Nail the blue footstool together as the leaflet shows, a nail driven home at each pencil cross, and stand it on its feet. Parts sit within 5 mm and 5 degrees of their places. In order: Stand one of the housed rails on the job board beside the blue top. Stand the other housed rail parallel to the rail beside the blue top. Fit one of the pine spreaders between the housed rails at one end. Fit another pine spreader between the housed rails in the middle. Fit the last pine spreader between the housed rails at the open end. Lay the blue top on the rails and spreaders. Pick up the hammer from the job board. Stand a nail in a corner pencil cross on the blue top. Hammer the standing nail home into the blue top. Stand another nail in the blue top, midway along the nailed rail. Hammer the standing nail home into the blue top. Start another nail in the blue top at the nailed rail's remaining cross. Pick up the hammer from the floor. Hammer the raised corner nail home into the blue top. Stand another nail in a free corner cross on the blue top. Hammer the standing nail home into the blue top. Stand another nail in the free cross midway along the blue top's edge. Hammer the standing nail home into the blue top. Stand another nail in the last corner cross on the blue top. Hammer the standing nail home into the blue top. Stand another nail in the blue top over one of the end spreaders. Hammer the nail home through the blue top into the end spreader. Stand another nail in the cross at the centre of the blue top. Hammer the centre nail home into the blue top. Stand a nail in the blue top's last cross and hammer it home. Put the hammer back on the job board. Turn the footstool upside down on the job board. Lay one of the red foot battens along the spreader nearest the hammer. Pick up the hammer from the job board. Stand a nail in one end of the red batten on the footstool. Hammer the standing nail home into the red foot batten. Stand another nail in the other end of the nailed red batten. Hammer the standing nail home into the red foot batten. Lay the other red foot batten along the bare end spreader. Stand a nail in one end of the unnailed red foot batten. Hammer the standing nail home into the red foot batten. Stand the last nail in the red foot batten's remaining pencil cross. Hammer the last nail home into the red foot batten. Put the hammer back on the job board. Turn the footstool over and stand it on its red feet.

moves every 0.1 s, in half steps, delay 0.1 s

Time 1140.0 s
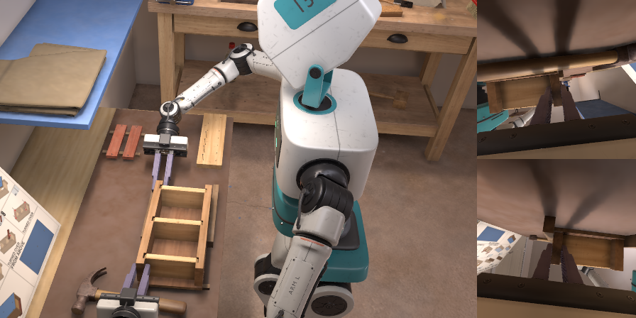C542 R460771511496534406600499495020e520721616 L457769443504529596400501504019e528737376

L505500503
L505500503500500500500
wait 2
R501498502500500500500 L502498499
hold
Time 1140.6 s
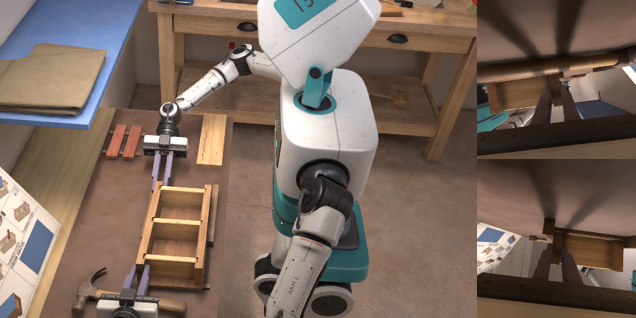C542 R460771511496534406600499495020e520721616 L457769443504529595400501504019e528737376

hold
hold
R500498500 L500498500500500500500
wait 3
R500500500500500500522 L500500500500500500522
hold
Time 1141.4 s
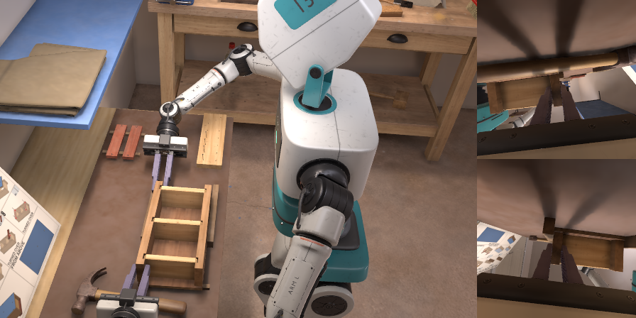C542 R460771511495534406600499495020e520721616 L457769443504529596400501504019e528737376

hold
hold
hold
hold
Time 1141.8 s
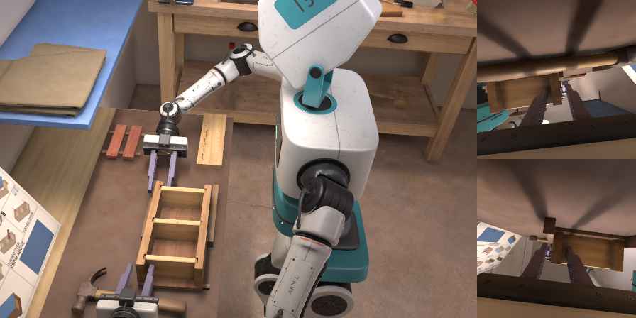C542 R460771511496534406600499495042e520721616 L457769443504529596400501504041e528737377

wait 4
L503500501
hold
hold
hold
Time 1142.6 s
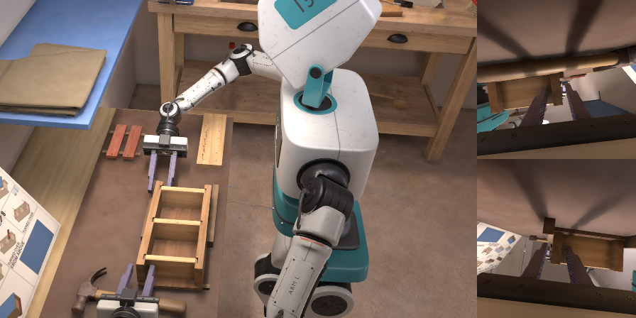C542 R460771511496534406600499495042e520721616 L457769443504529596400501504041e528737376

R504496518499498498500 L501496483
R505490536 L502492466
R504486545 L499488458
R504486539 L498488461
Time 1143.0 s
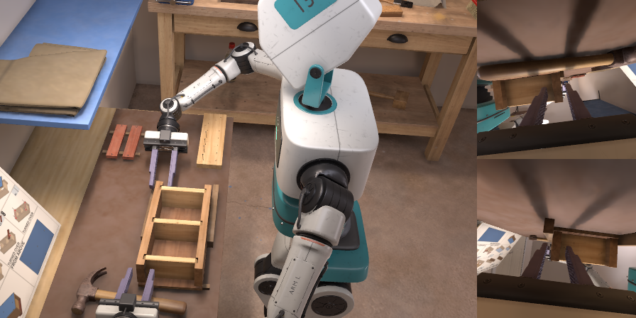C542 R461769518496534406600499496042e523720618 L457767438504529596400501504041e529735375

R501492523 L498492473
R501498508
hold
hold
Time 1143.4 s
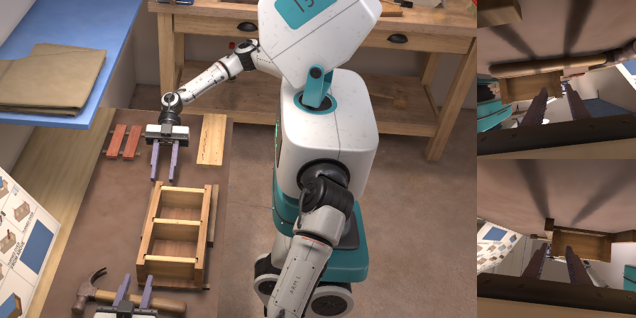C542 R461768521497534406600499496042e524719620 L457766434504529596400501504041e528735375

R498502507508500499500
R494504514519500500500
R491508524529500499500
R489510531535500497500
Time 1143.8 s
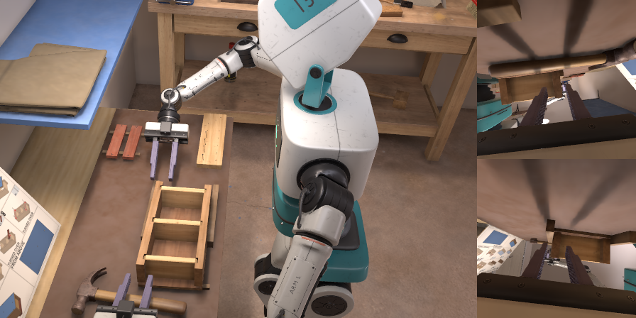C542 R460769524497545411600499496042e523714620 L457766434504529596400501504041e528735375

R488510535537500499500
R488508535537500499500
R490508535537500499500
R490510535539498498500
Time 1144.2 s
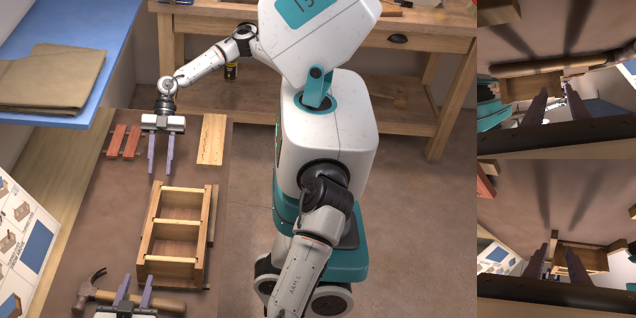C542 R458771531497568427600499495042e520704620 L457766434504529596400501504041e528735375

R489508537539498498500
R487506540537500499500
R489506539537500499500
R489506537539500498500
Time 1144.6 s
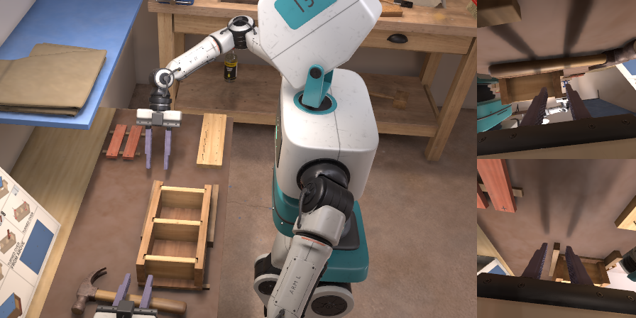C542 R455773540498586449600499495042e516696617 L457766434504529596400501504041e528735375

R489506537539500498500
R489504539539500498500
R489504539537500499500
R489504539537498499500e470466464
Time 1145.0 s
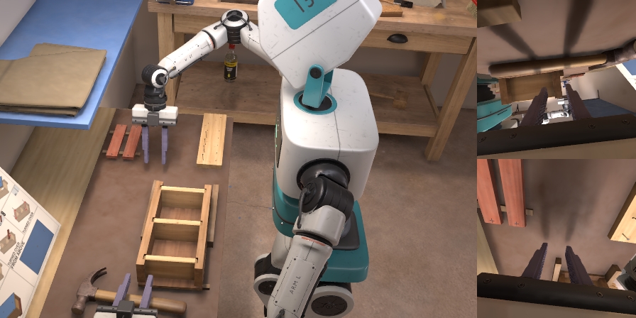C542 R453773548499597475600499495042e509689611 L457766434504529596400501504041e528735375

R489502539539498498500
R489500539539500498500
R489500539537500499500
R489500539537500499500
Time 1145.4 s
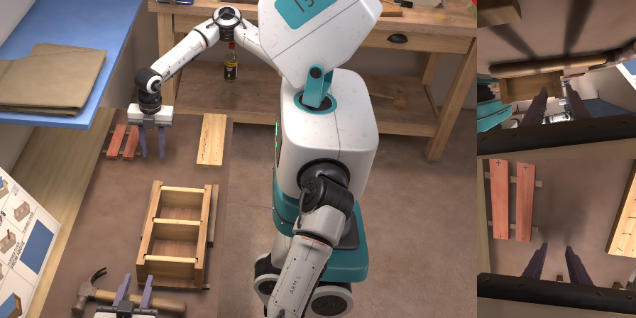C542 R450774557501600504600499495042e503683602 L457766434504529596400501504041e528735375

R489500539537500499500
R489498539539498498500
R489496539539498498500
R489496537538500501500
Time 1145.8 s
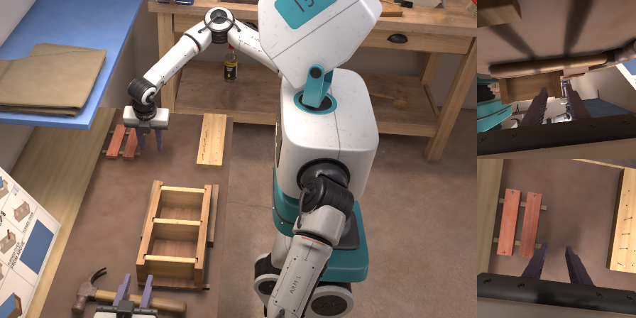C542 R448773565502595532600499496042e497681592 L457766434504529596400501504041e528735375

R489496537538500501500
R489496539537500499500
R489496537537500499500e477524455
R490496535537500499500e480528458
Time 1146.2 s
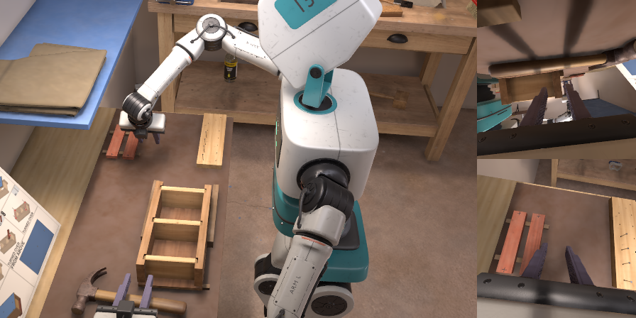C542 R446772574503582557600500495042e492683582 L457766434504529596400501504041e528735375

R492494528531498499500
R492494521523498499500
R496496514513500500500
R499500504
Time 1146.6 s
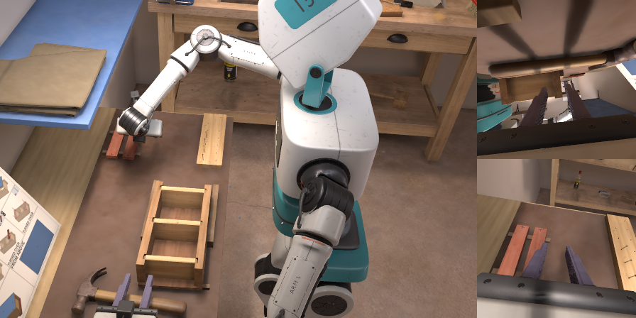C542 R444771578503571570600500495042e490686575 L457766434504529596400501504041e528734375

hold
hold
R479502498
R456506499
R443510499
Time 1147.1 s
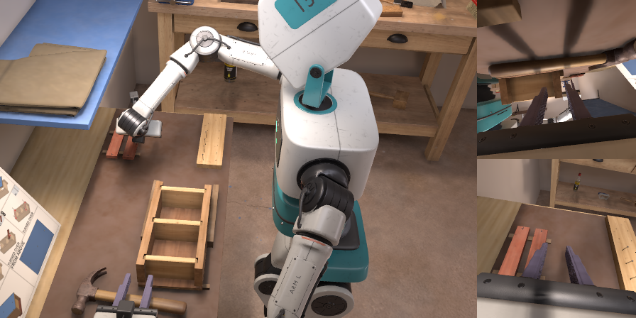C542 R441772578503571571600500495042e489689572 L457766434504529596400501504041e528735375

R444516497500498500500
R465530496500498500500
R487538500e497542490 Le500502500
R498526501e502526506
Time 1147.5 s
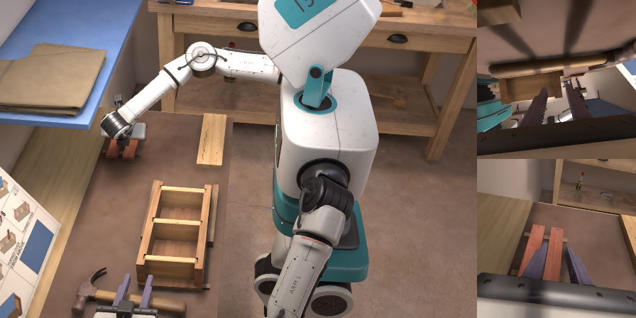C542 R432777578504571571600499495042e487697566 L457766434504529596400501504041e528735375

hold
hold
R498500501
hold
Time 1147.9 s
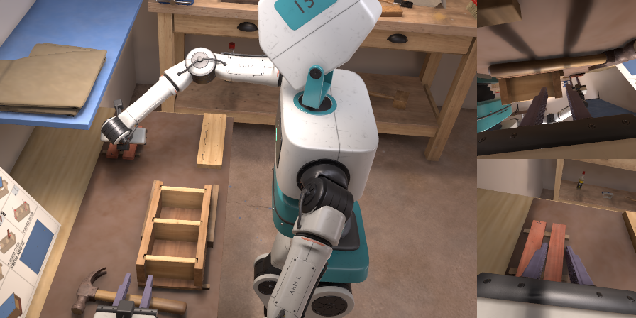C542 R432779578503571571600500496042e487698566 L457766434504529596400501504041e528735375

hold
R500500500500500500460
R500500500500500500460
R500500500500500500460
R502500499500500500465
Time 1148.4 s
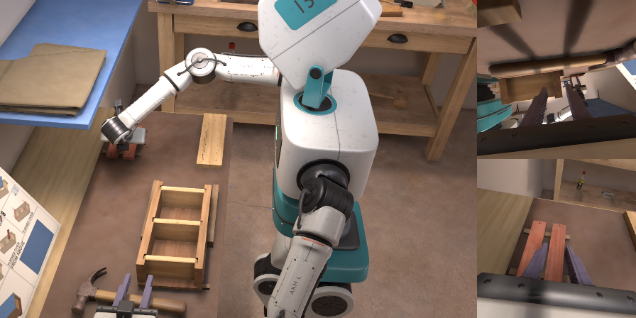C542 R432779578503571571600500496034e487699566 L457766434504529596400501504041e528735375

R502496499
R502478499
R508458499
R539460498
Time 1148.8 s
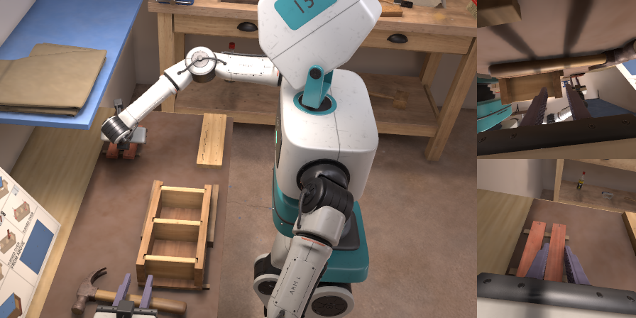C542 R432776578503571571600500496034e487695568 L457766434504529596400501504041e528735375

R570470495
R569456493502498499500
R555432487501498497500
R538420480499496498500
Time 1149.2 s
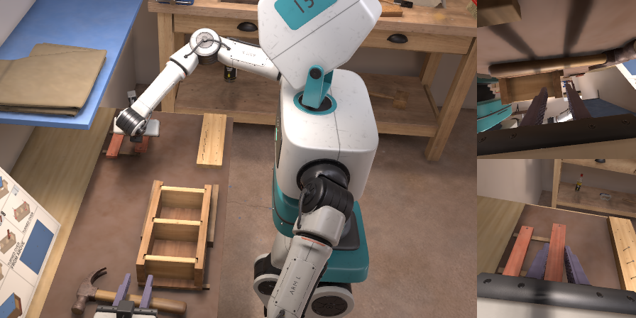C542 R445766577501570571600501498034e491684578 L457766434504529596400501504041e528735375

R525422473499492498500
R512446452499482498500
R499474431500474500500
R491492419501468502500
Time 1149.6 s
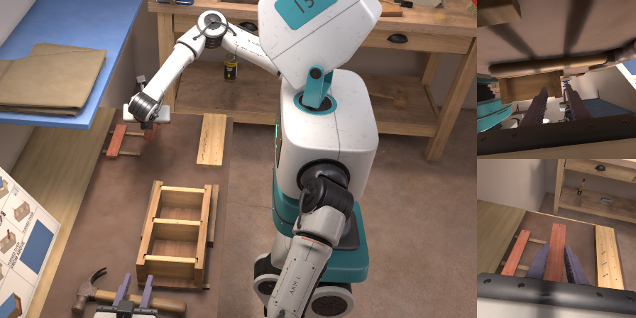C542 R449752568494571570600500509034e493676577 L457766434504529596400501504041e528735375

R487498414501466502500
R487500412500464500500
R486500410498464501500
R486500410498466501500
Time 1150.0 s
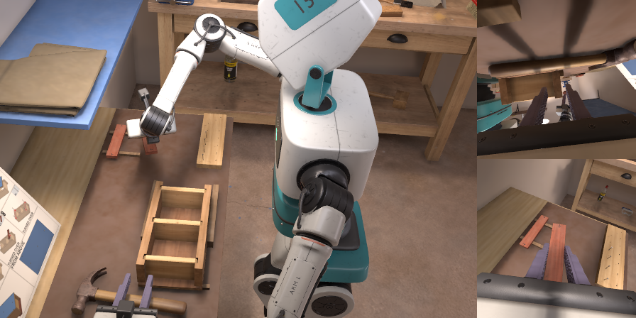C542 R446752549475571566594501534034e491675567 L457766434504529596400501504041e528735375

R486500410498466501500
R489500411498464501500e499490452
R488500409499464503500e500492454
R488498409499464503500e501498456
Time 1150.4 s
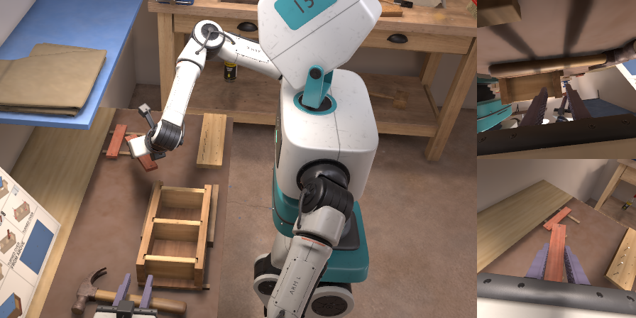C542 R444752530458571557582502557034e490674556 L457766434504529596400501504041e528735375

R490500409498466501500
R489498411498466501500
R490498415500466500500
R493500427500472500500
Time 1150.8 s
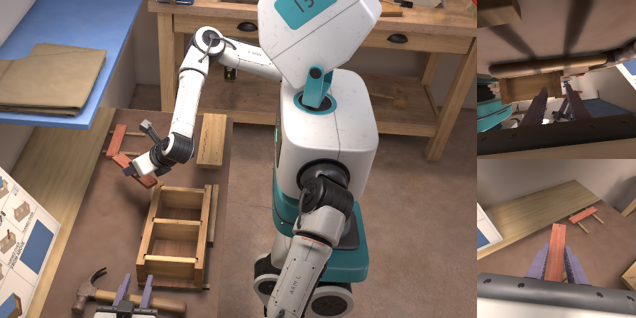C542 R441751510445571544564502576034e491674547 L457766434504529596400501504041e528735375

R495500445499480503500
R497500471499488503500
hold
R498500501
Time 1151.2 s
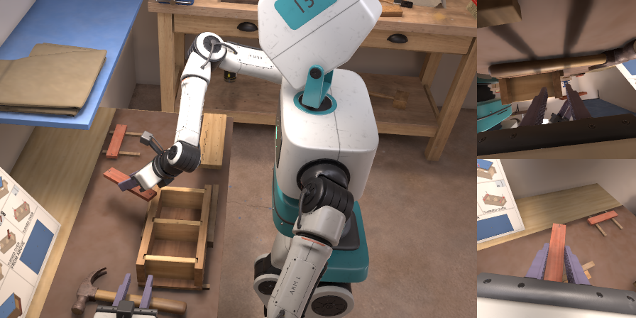C542 R441752500439570536554503584034e491675544 L457766434504529596400501504041e528735375

hold
B500500501
B498500508
B496500520
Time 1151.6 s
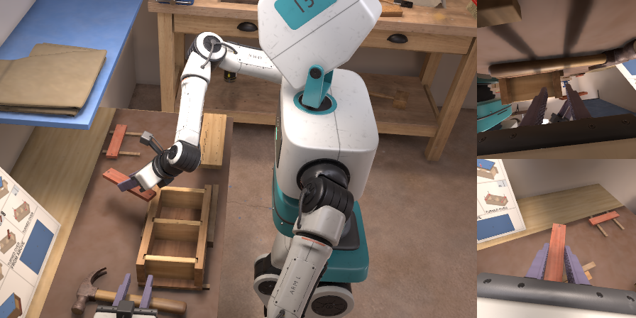C542 R440752500439570536554503584034e491675543 L457766434504529596400501504041e530735375

B493500535
R503498497 L501500497 B490500548
L501500497 B487499559
R501498497 B486499566
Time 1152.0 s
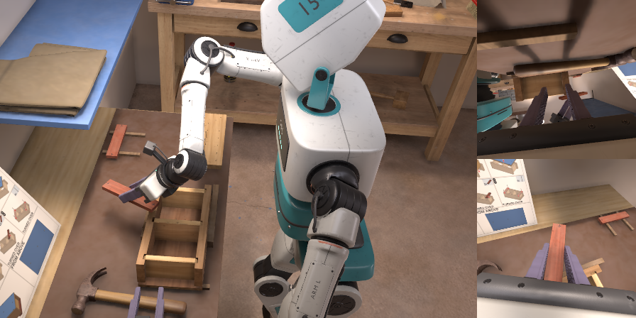C542 R444752484435570529544503590034e489675531 L469766421493529595400501492041e551735370

L502498499 B485499571
L502500499 B485499573
B485499571
R502500499 B486499566
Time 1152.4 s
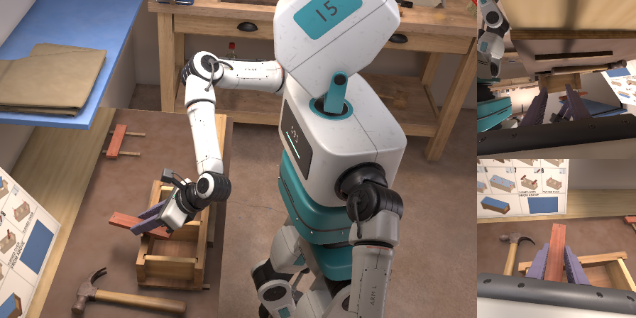C542 R457751457430570514523503597034e490675512 L494766400472529592404501471041e585735368

B488499558
L498500501 B490499548
R498500501 B493500535
R497500503 B496500521
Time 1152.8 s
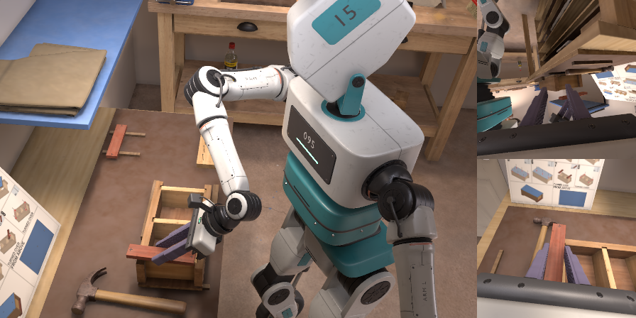C542 R470751438429570503507503600034e493675500 L516766388457529586411501455041e609735371

L496500501
R497502503499500498500 L497500503
hold
hold
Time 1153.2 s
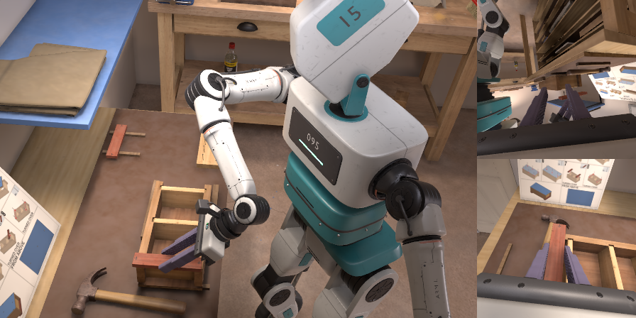C542 R471752436429571501504503600034e493675500 L519766388456529585411501453041e610735372

hold
hold
hold
R503500516
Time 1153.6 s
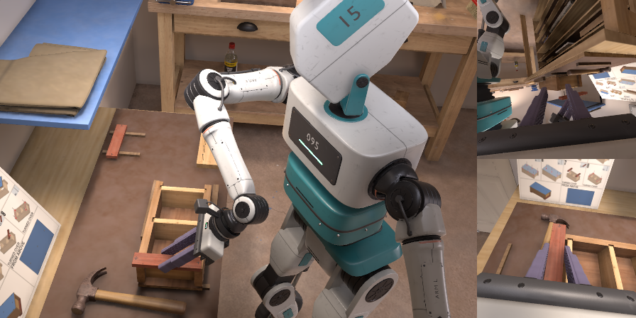C542 R471752436429571501504503600034e493675500 L519766387456529585411501454041e610735372

R504500532
R502506533
R502512525
R502510512
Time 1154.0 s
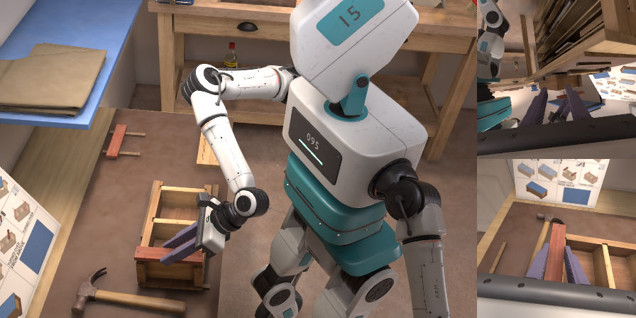C542 R472753442429571500504504600034e490674503 L519766387456529585411501453041e610735372

R501504504
hold
hold
R501512502
R499524504
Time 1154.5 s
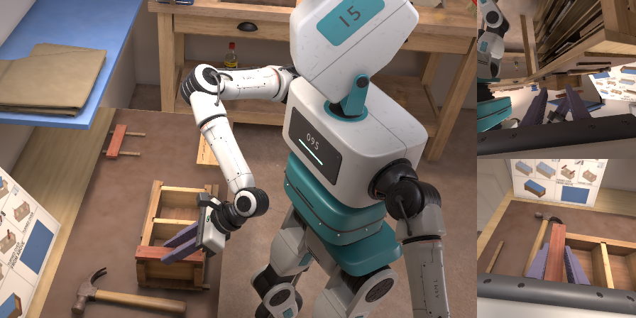C542 R472754443429571501505503600034e490674503 L519766387456529585411501453041e610735372

R499524503
R501518502
R501512502
R500510500500500500518
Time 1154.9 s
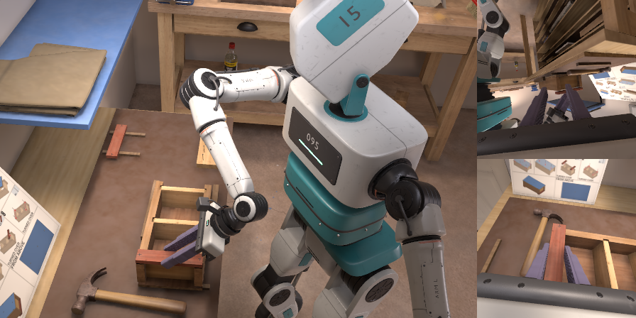C542 R472758443429571501505503600034e490677503 L519766387456529585411501453041e610735372

hold
hold
hold
hold
